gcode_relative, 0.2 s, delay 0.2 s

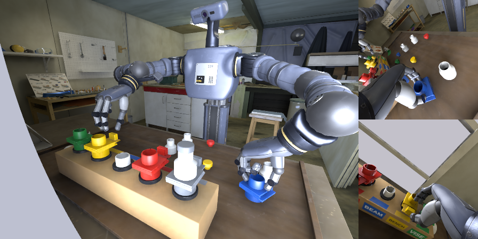R 685 -64 161, 30 4 -95, 95 2 30, 33, tips 15 21 125, 24 69 126, 7 69 126, -10 42 59, -22 41 53. L 577 334 59, 0 -1 -100, 34 94 -1, 35, tips 15 -21 124, 23 -71 125, 7 -71 125, -10 -40 66, -22 -39 59. Base. Camera 972 344 321, -82 -49 -29, -51 86 0

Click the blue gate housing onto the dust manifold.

T1 G91 G1 X-12.9 Y-36.8 Z-10.8 A-0.9 B3.3 C13.6 S35.6
T1 M100 (index) 0.0 -1.0 0.0
T1 M100 (ring) 0.1 0.1 1.4
T1 M100 (little) 0.6 -0.6 1.9
T2 G91 G1 X-0.3 Y-0.2 Z0.3 A0.0 B0.0 C0.0 S31.1
T2 M100 (thumb) 0.1 3.7 0.1
T2 M100 (index) 0.0 2.7 0.0
T2 M100 (middle) 0.0 -4.2 0.1
